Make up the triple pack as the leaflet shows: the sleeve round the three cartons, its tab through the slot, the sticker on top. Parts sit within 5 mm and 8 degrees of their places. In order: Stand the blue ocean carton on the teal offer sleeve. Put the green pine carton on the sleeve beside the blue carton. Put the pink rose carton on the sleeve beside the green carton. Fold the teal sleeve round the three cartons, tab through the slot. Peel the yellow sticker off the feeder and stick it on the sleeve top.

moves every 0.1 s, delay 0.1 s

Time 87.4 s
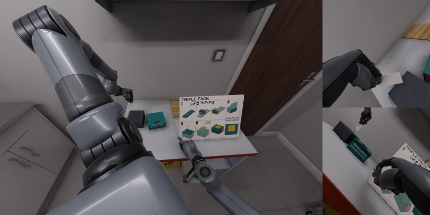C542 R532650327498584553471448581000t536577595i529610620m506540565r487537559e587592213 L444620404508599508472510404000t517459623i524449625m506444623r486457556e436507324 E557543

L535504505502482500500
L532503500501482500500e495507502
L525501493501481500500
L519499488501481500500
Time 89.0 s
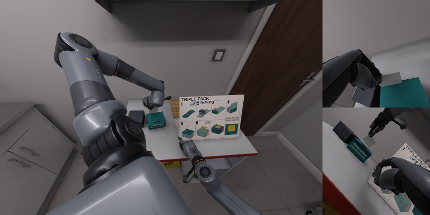C542 R532650327498584553471448581000t536577595i529610620m506540565r487537559e587592213 L480623389496598517556517419000t517460623i524449625m506445622r486457556e437521334 E557543

hold
hold
L501504501
L503508502500499500500
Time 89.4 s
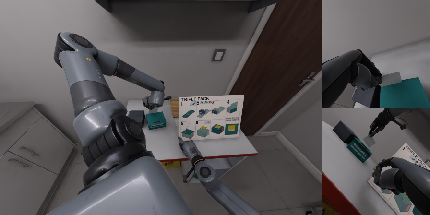C542 R532650327498584553471448581000t536577595i529610620m506540565r487537559e587592213 L480624389496598517555516418000t517460623i524449625m506445622r486457556e436521334 E557543

L504513502499499500500
L505515500498499499500
L504514494495499498500
L503512489493500498500
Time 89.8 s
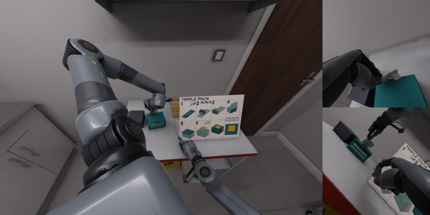C542 R532650327498585553471448581000t536577595i529610620m506540565r487537559e587592213 L482629389497599515557514419000t517460623i524449625m506446621r486457556e438525337 E557543

L502513488490500498500
L502514491489500497500
L501513495490500498500
L501510497492500499500
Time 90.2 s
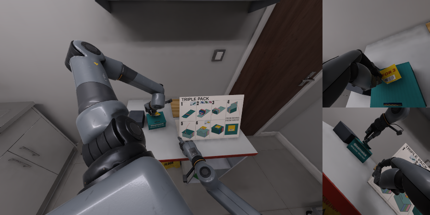C542 R532650327498584553471448581000t536577595i529610620m506540565r487537559e587592213 L483635384500600500557500418000t517460623i524449625m506446621r486457556e439526338 E557543

L500505499496500499500
L500501499
hold
hold
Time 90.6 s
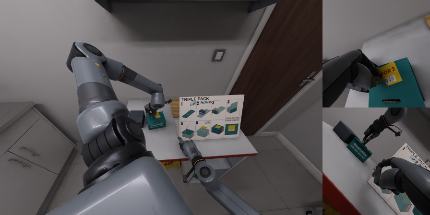C542 R532650327498585553471448581000t536577595i529610620m506540565r487537559e587592213 L483637383501600495557495418000t517460623i524449625m506446621r486457556e439527338 E557543

L500499500500502500500
L500499500500504500500
L500499499500505500500
L500499499500507500500
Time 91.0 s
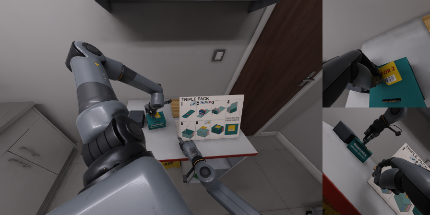C542 R532650327498584553471448581000t536577595i529610620m506540565r487537559e587592213 L484637383501600495553495415000t517460623i524449625m506446621r486457556e439526338 E557543

L501499499500509500500
L501500498500508500500
L500500499500506500500
L500499500500505500500t503487495m500502499
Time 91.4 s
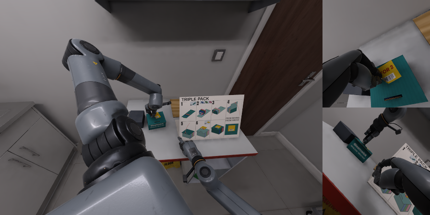C542 R532650327498584553471448581000t536577595i529610620m506540565r487537559e587592213 L484637383500600495544495410000t518460623i524449625m506447621r486457556e438525337 E557543

L500499499
hold
hold
hold
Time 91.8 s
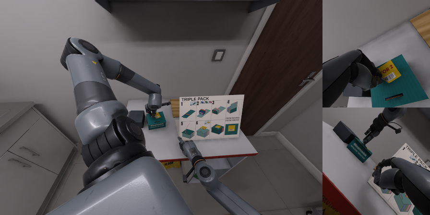C542 R532650327498584553471448581000t536577595i529610620m506540565r487537559e587592213 L484637383500600495541495409000t518460623i524448625m506447621r486457556e438524337 E557543

hold
hold
hold
L499499499
hold
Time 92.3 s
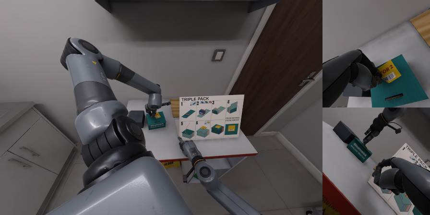C542 R532650327498584553471448581000t536577595i529610620m506540565r487537559e587592213 L484637383500600495541495409000t518460623i524448625m506447621r486457556e438524337 E557543

hold
hold
L500497501t502487495i499511496m500501500
L501495502
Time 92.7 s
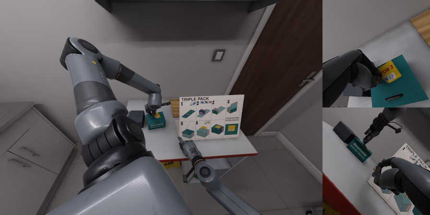C542 R532650327498584553471448581000t536577595i529610620m506540565r487537559e587592213 L483637383500600495541495409000t518460623i524449625m506447621r486457556e438524336 E557543

L501493502
L501493502
hold
hold
